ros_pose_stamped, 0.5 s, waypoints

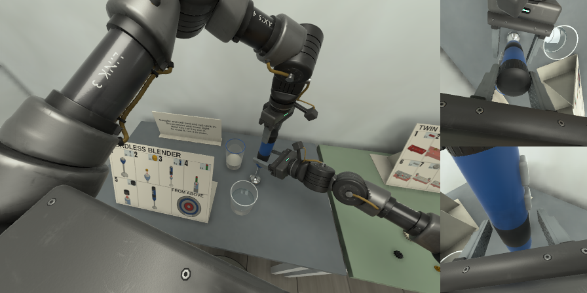R 550 20 206, 39 86 -34, 91 -41 0, 72. L 547 15 318, 0 0 -100, -90 45 0, 44. Base. Head 22 50. Camera 121 29 727, 60 24 -77, 37 -93 0
right_pose: {position: {x: 0.5497, y: 0.0198, z: 0.2058}, orientation: {x: -0.687, y: -0.447, z: -0.482, w: 0.310}}
right_gripper: {position: 0.0722}
left_pose: {position: {x: 0.5474, y: 0.0152, z: 0.3183}, orientation: {x: 0.527, y: -0.850, z: -0.001, w: 0.002}}
left_gripper: {position: 0.0438}
base: {forward: 0.0000, left: 0.0000, turn_left: 0.000}
head: {pan: 0.383, tilt: 0.874}

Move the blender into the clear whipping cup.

right_pose: {position: {x: 0.5496, y: 0.0204, z: 0.2097}, orientation: {x: -0.686, y: -0.447, z: -0.482, w: 0.311}}
right_gripper: {position: 0.0322}
left_pose: {position: {x: 0.5476, y: 0.0153, z: 0.3182}, orientation: {x: 0.527, y: -0.850, z: -0.002, w: 0.000}}
left_gripper: {position: 0.0344}
head: {pan: 0.382, tilt: 0.874}
